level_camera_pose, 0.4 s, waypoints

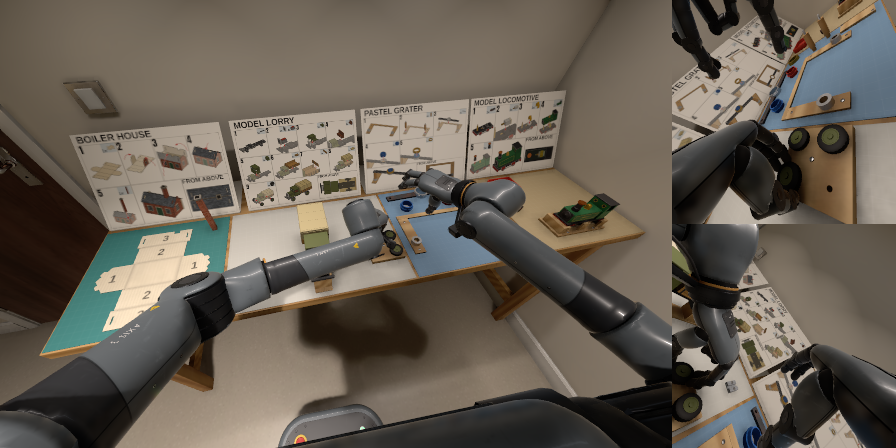R 228 447 511, -8 85 52, -65 -44 62, 85, tips 17 -4 124, 28 98 125, 6 98 124, -13 41 66. L 115 579 475, -6 99 10, -55 5 -84, 33, tips 14 -19 123, 25 -69 124, 6 -68 124, -13 -40 64. Base. Camera 608, 0 74 67, 100 0 0
R557612378492585552435456562085t500500500i500500500m500500500r500500500 L529645369494599510445505416033t500500500i500500500m500500500r500500500 B500500500

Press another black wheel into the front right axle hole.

L526634367500600507449506414017t507475494i499516496m500514495r500500495
